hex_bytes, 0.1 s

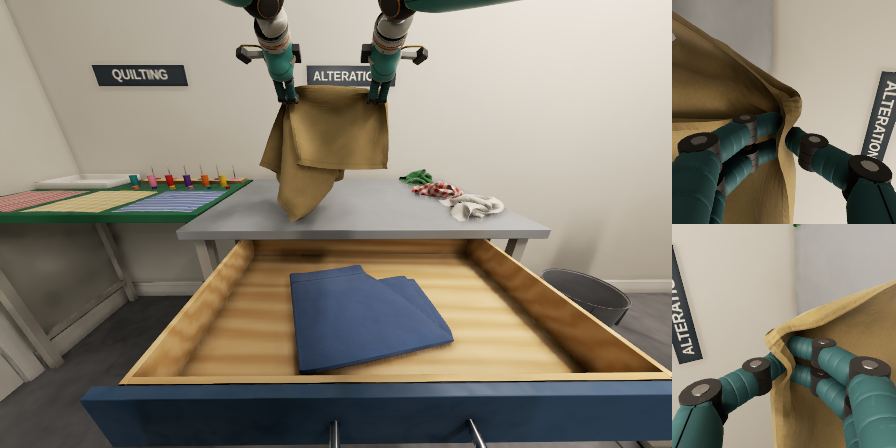R 96 -84 641, 0 45 89, 0 89 -45, 0, tips 0 -5 142, 12 10 145, -12 9 145. L -113 -85 644, -1 45 89, 1 -89 45, 0, tips 0 7 142, 12 -9 145, -12 -8 144. Base. Head 0 23. Camera 1001, 0 39 92, 100 0 0

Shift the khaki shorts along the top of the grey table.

800800800800800800FFF800800800800800800800800800800800800800800800FFF800800800800800800800800800800800800800800
